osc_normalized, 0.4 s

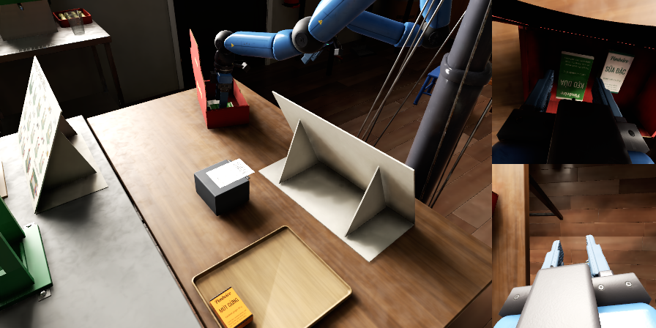R 399 -216 156, 49 -19 -85, -36 -93 0, 40. L 631 125 70, 10 8 -99, 63 -77 0, 65. Base. Camera 61 1108 676, 33 -70 -63, -90 -43 0

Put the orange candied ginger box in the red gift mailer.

[0.000, 0.000, 0.000, 0.000, 0.000, 0.000, 0.14, -0.208, 0.203, 0.303, 0.000, 0.000, 0.000, -0.39, 0.000, 0.000, 0.000]
